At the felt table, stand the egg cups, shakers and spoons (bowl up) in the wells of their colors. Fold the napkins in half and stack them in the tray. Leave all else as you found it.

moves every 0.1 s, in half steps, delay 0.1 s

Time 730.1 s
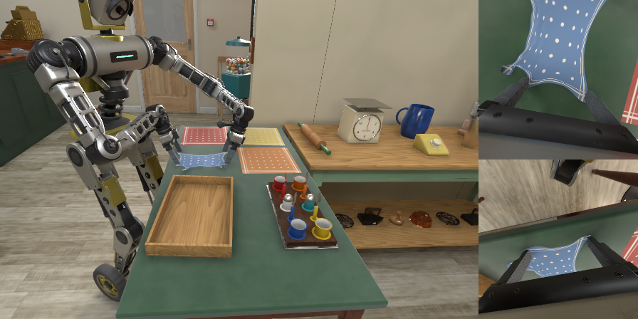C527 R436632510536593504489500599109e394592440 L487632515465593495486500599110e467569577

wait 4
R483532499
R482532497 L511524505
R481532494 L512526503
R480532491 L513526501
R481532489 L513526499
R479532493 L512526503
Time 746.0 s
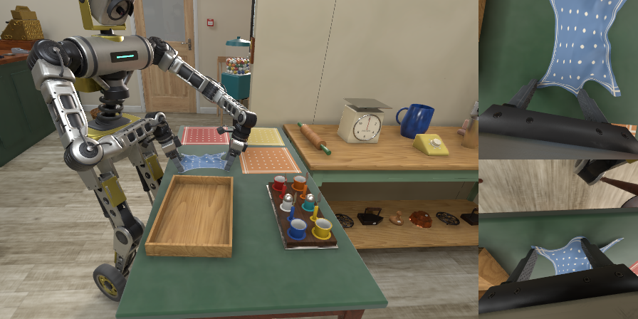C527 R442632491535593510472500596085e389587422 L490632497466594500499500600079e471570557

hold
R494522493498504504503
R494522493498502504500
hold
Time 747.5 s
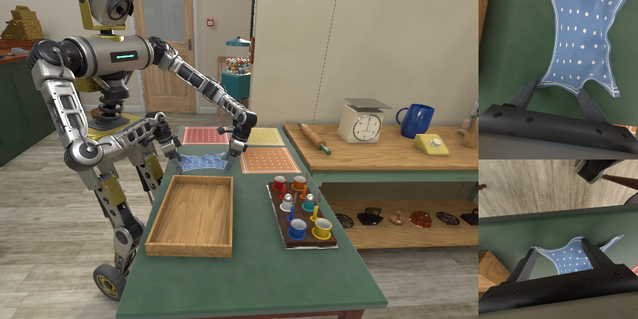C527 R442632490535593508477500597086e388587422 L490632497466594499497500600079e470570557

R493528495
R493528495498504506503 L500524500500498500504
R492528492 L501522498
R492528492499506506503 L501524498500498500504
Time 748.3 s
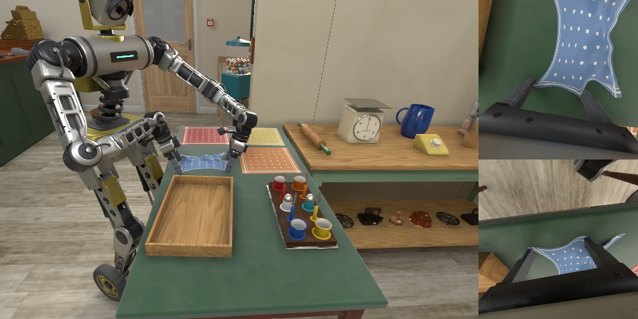C527 R441632490536593507480500598097e387588422 L490632495465594499496500600093e471570556

R489530491499508508500 L502524496
R490528489499508508504 L502524496501496498505
R490528489499508508500 L502522496
R490528489499508506503 L501522498498498499503
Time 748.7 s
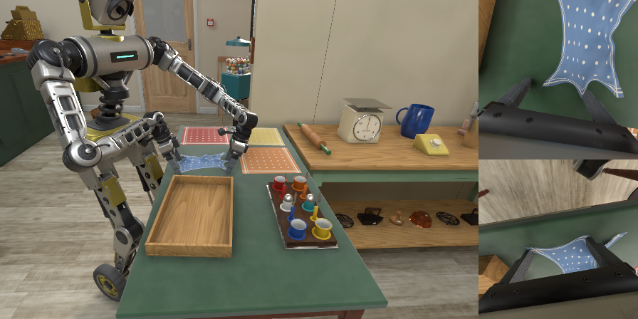C527 R441632489536593506485500599103e387588423 L490632494466594499494499600100e471570555

R490530489499508506500 L502524496
R490530489499508508503 L503524497498498499504
R490528489499508508500 L503524497498496499500
R489528491499508506500 L503524493500496500504
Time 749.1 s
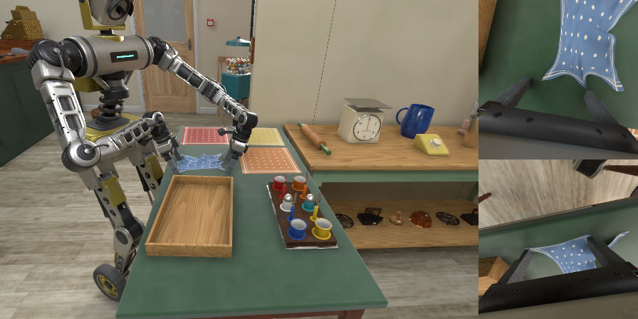C527 R440632488537593504489500599108e386589423 L490632494466594498493500600108e470570555

R489528491499506506500 L502524494500496500500
R490528489499506508500 L502522494
hold
hold
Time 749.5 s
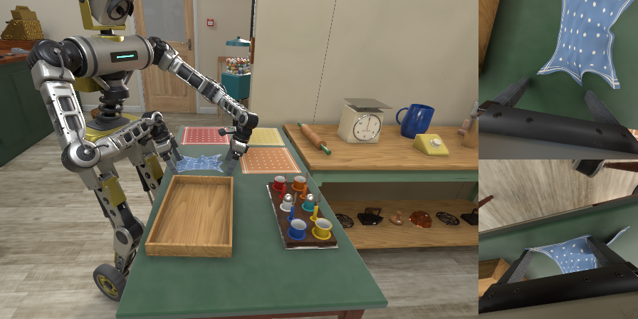C527 R440632488537593503492500600108e385589423 L491632494465594497492500600109e470570554

hold
R493528491499502506497
R493524491499502506496 L501518494
R494520493499502506497 L500514496
R496516494 L500512496
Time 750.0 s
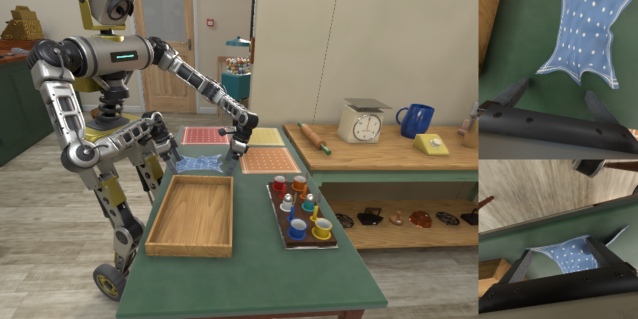C527 R440632488537593503492500600105e385589423 L491632494465594497492500600109e470570554

R498516495499502506497 L497510497
R500514496 L496510498
hold
L496510500500498500500
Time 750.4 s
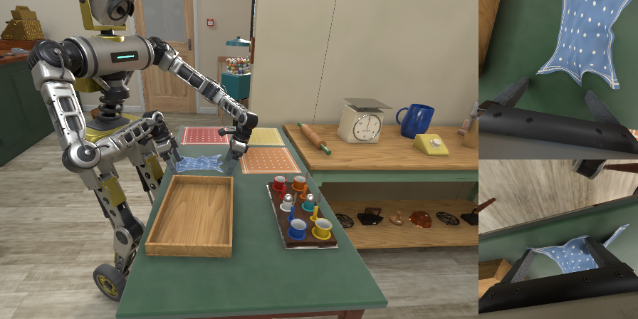C527 R440632487535594503493500600100e385590424 L491632493466594497492500600110e470570555

hold
hold
R500508496 L496504500
R500500496 L496496500
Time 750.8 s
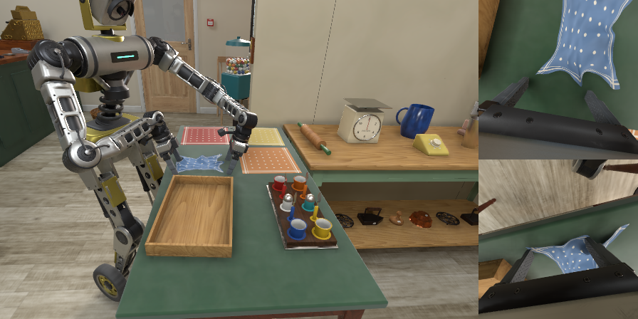C527 R440632487534594502493500600100e385589424 L491632493467594497491500600110e470570555

R502490496500500500500 L496484500
R503478499 L500472500
R502472501 L502468501
R502472501 L500468500
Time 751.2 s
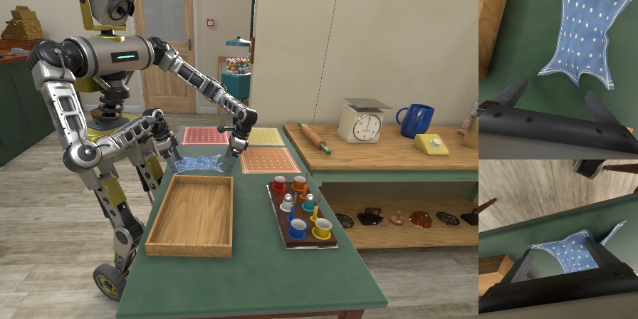C527 R440629487534594502493500600100e386589423 L490628494466594497491500600110e471570556

R502476501 L500472500
R500480500 L500476500
R500488500
L500496500
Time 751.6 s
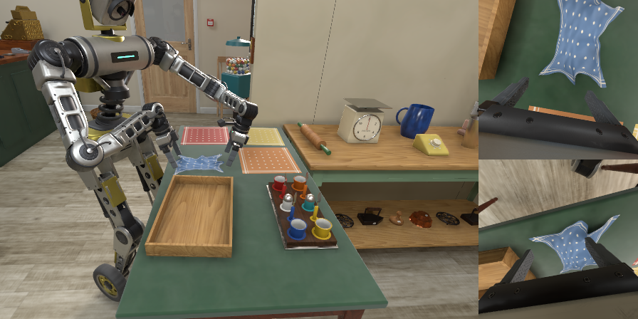C527 R440624487534594502493500600100e388588424 L490622494466594497491500600110e472568558

hold
hold
R501496494496496498500 L496502500500500500496
R502488486491490496496 L489502500501500498488
R502482475488484493500 L483502499500500496500
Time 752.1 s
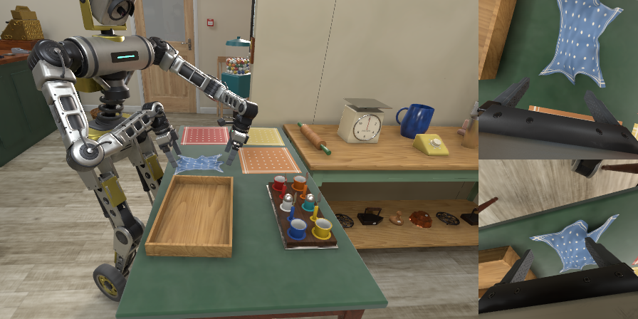C527 R440623486535594502492501600100e388588423 L490622494466594497491500600106e472568558

R500478470486480492497 L480502500500500496491
R502474466484478491500 L475502502501502494500
R502472466482476490497 L471502502501502494492
R504472467482476490500 L469502502501500494500
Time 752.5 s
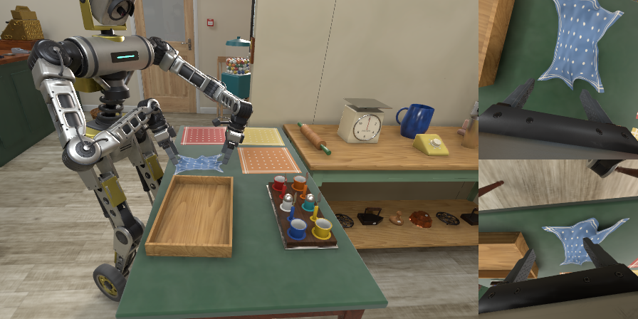C527 R440618480540592498479512597093e389584418 L486622494470595497491500600089e471569560

R504472467482476490497 L468502504501500494492
R504472467482478490500 L463504504501500494500
R501472468482478490496e501466463 L460504502501500494491
R502472466482476490500 L455504502501500494500
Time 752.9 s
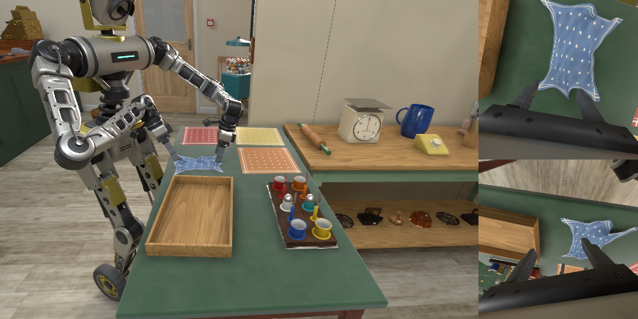C527 R441612473548588494463526589087e390578411 L478622494475597497492500600073e469571564

R504472467482476490497 L455504504501500494493
R504472467482478490500 L455506504501500494500
R507474468482478490500 L459504504501500494497
R520484469482476490500 L462506501501500494500
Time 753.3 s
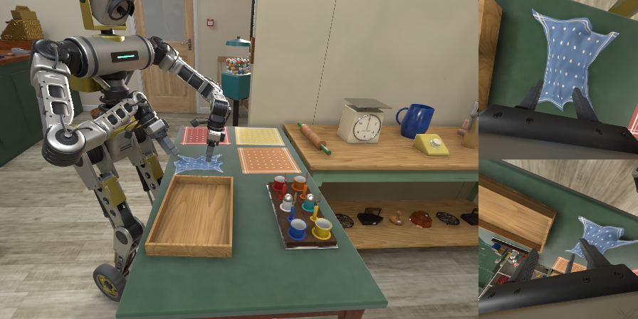C527 R442605466556583492451540577080e388571403 L469623495480598498491500600057e467573567

R532494472482476490495 L467506501
R538498473482478490500 L469508502502502496500
R542502474484478491500 L471508502502502496497
R543502475485476489500 L473508501
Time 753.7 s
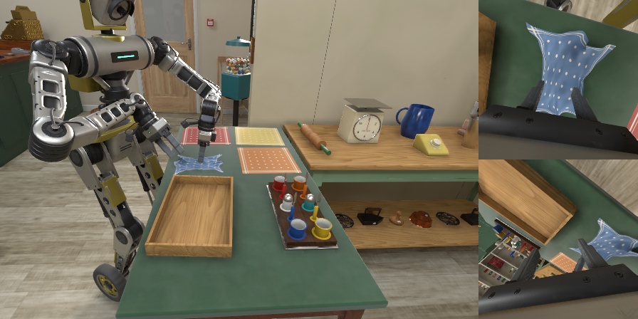C527 R447603460563577491442554562075e386564397 L461625495484599499492500600054e465575568

R543500475483476488495 L476508500
R542502474482476490500 L480508500
R542502474482476490500 L485508500501500498500
R542502474482478490500e497476486 L487508501
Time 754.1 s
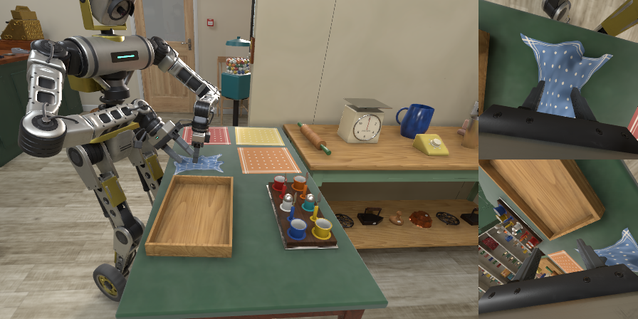C527 R457604454570571494437565543070e385560394 L456626496485599499492500600051e464577569

R542500474482478490495e498478488 L489508500
R543500477485476489500e498478490 L493508501
R541502476485476489500 L496510500
R542502474482478490500 L497510501
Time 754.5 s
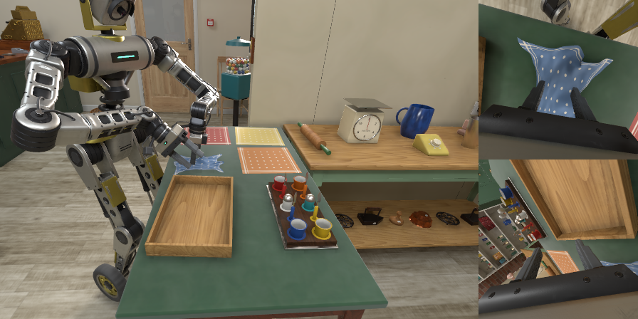C527 R466604449576565498437574524065e384555392 L454628496485599499492500600051e463578568

R541502476482478490496 L500508500
R537500481486478492500 L500506500
R529500482488482493500 L500506500
R523500486490488493500 L500506500
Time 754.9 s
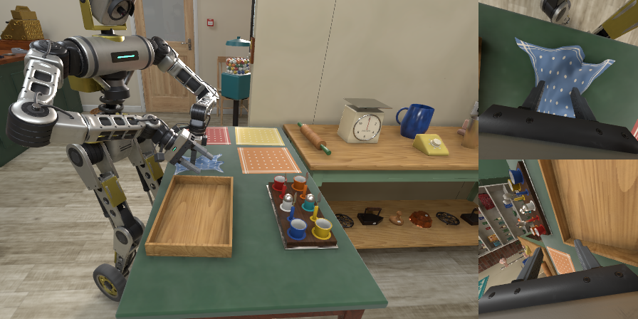C527 R475604444580560504440580504061e384552390 L454630496485599499492500600051e463578568

R515502491493492495500
R508500497
R503500499500498500500
hold
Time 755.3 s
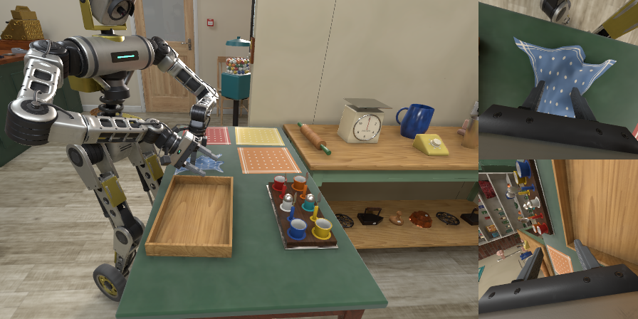C527 R478604442582557506443582496061e385551390 L454630496485599499492500600051e462578569

hold
hold
L500506500
L500508500
L500508500
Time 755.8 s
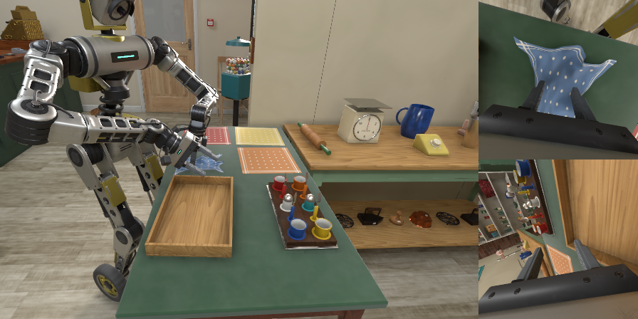C527 R478604442582558507443582495061e385551390 L454631496485599499492500600051e462578569

L500504500
hold
L500502500
L500504500
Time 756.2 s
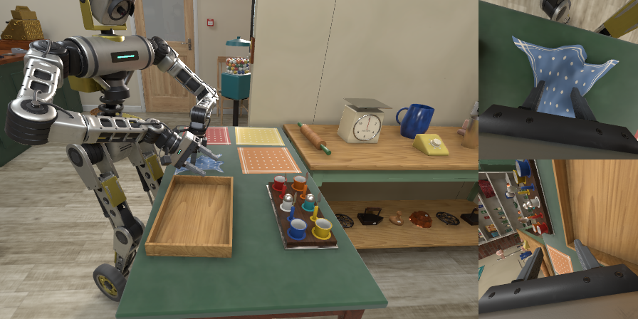C527 R478604442582558506443582495061e385551390 L454632496485599499492500600051e462579569

L500506500
L500504500498500499497
L500504500500498500490
L497504501
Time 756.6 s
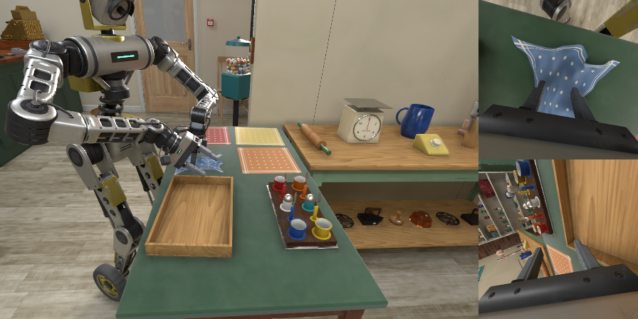C527 R478604442582558506443582495061e385551390 L454632496486599499492500600048e462579569

L494504499500500500510
L489504500
L485504500
L480504500
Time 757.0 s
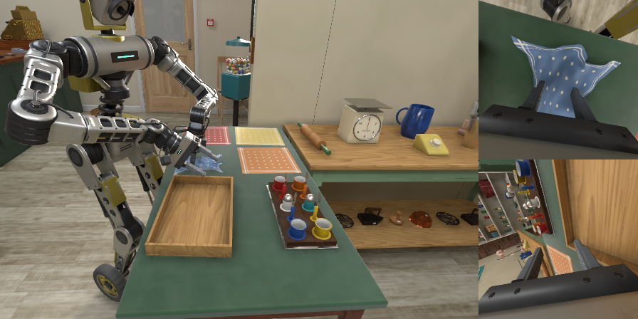C527 R478604442582558506443582496061e385551390 L453632496486599499492500600051e462579569

L480504500
L480506500
L480506500
L478504499
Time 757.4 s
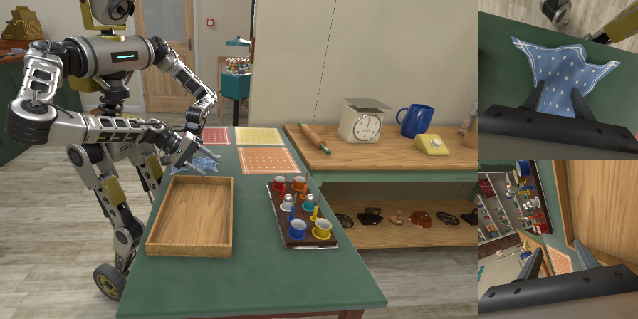C527 R478604442582558507443582495061e385551390 L449632495486599499492500600051e461580568

L478504499
L478504499
L478504499
L479504498
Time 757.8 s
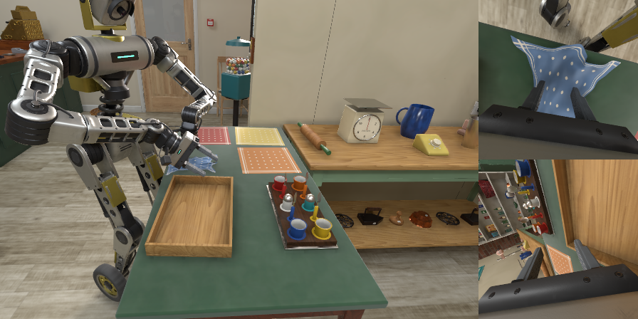C527 R478604442582558507443582495061e385551390 L445632495486599499492500600051e460581568

L481504498
L483504499
L485504500
L487504501
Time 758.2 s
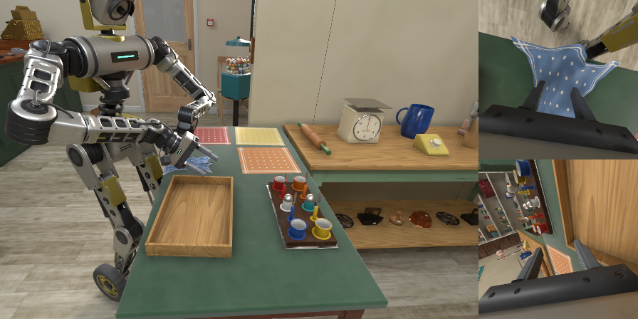C527 R478604442582558507443582495061e385551390 L442632495486599499492500600051e459582567

L488504502
hold
hold
hold
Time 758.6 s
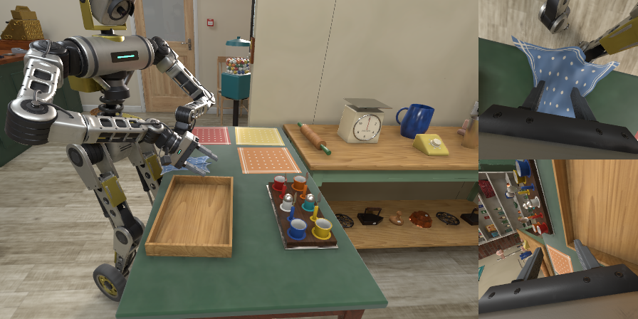C527 R478604442582558506443582496061e385551390 L440632495486599499492500600051e458582567

hold
L496504500
L492504499
L487504499
L485502500
L482504501
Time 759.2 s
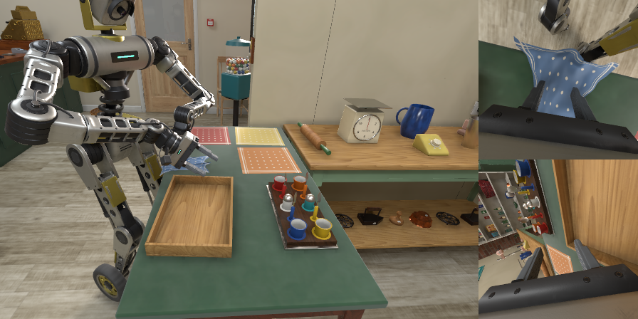C527 R478604442582558506443582496061e385551390 L439632494486599499492500600051e458583566

L483504499
L483504499
L485504500
L487504501
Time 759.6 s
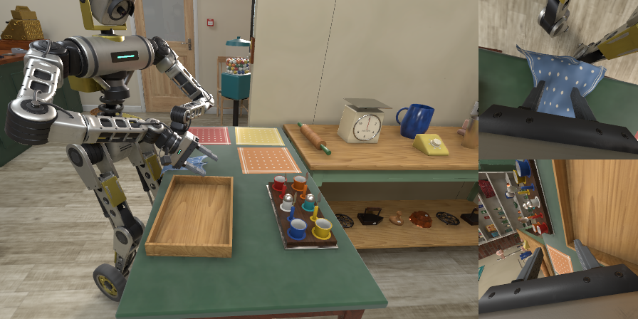C527 R478604442582558506443582496061e385551390 L435632494486599499492500600051e457584566

L491504500
hold
L496504500
hold
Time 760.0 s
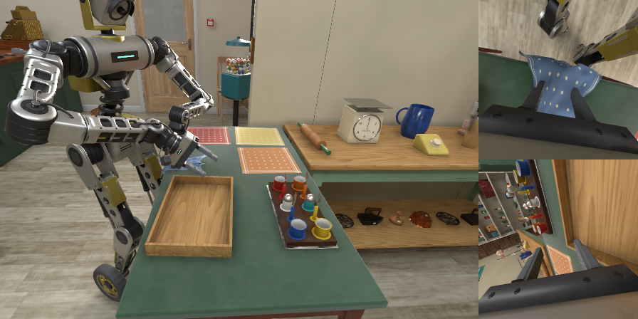C527 R478604442582558506443582495061e385551390 L434632494486599499492500600051e457584565

hold
hold
L500488500
L500474500500500500504
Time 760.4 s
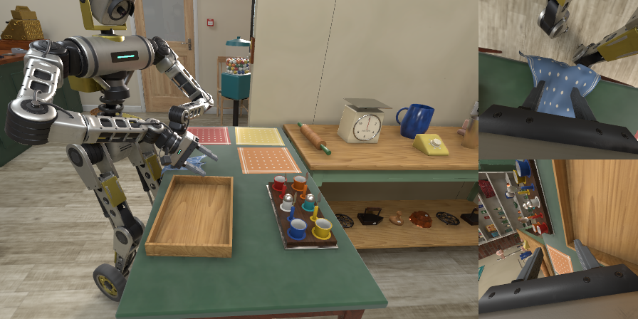C527 R478604442582558506443582495061e385551390 L434632494486599499492500600051e457584565

L503456499498496499500
L507446499494492498500
L514452497490486493500
L521468496487480490500
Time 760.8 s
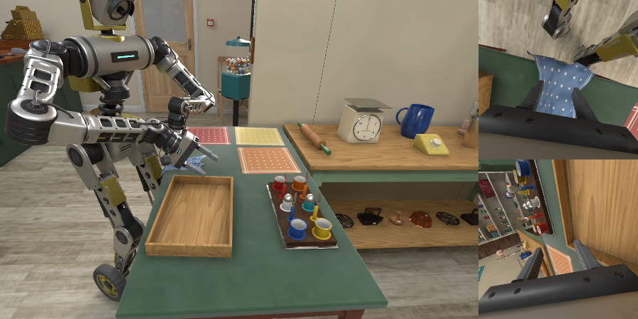C527 R478604442582558507443582496061e385551390 L435622494488599495488503599055e459583565

L524476495485476489500
L524478495485476489503
L524478495484476487500
L524478495484476487500
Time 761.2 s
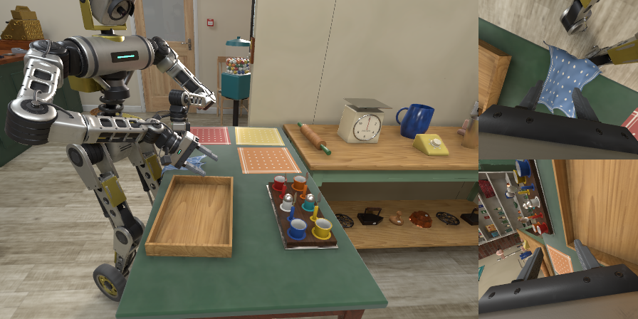C527 R478604442582558507443582495061e385551390 L440617493498599483472516595058e459582569

L526478496485474489500
L526478496485476489500
L526476496483476488500
L524476495483476488500
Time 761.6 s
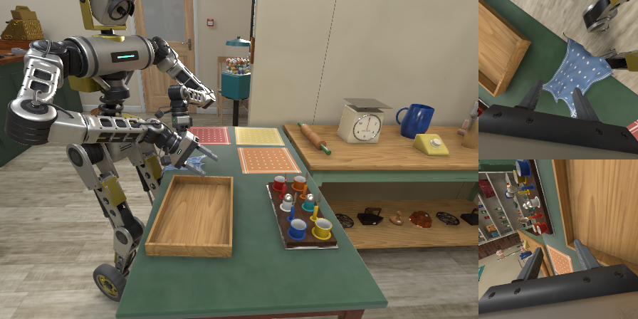C527 R478604442582558507443582496061e385551390 L446612492511596472457529585058e458581573

L524482495483476488500
L527488494486476487500
L529492493486476487500
L527494492483476488500
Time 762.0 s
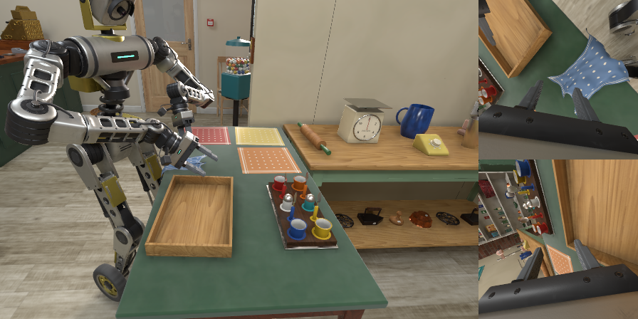C527 R478604442582558507443582495061e385551390 L451608491525590465446543572058e457582576

L527496492483474488500
L527498492483474488500
L527498492485476489500
L527496494486476487500
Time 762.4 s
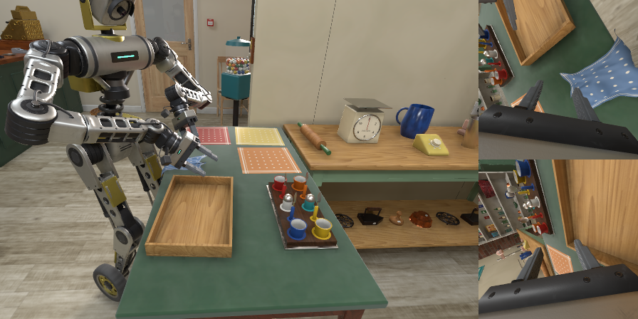C527 R478604442582558507443582496061e385551390 L457608489539583460438556555058e454583578

L527496494484476487500
L527496494483476488500
L527496494483476488500
L527496494485476489500
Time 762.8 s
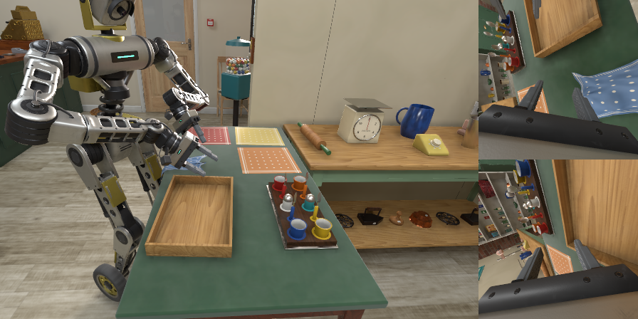C527 R478604442582558507443582495061e385551390 L463607488554574459435567536058e450586578

L527496494485476489500
L528496495484476487500
L527496494484476487500
L526496496485476489500
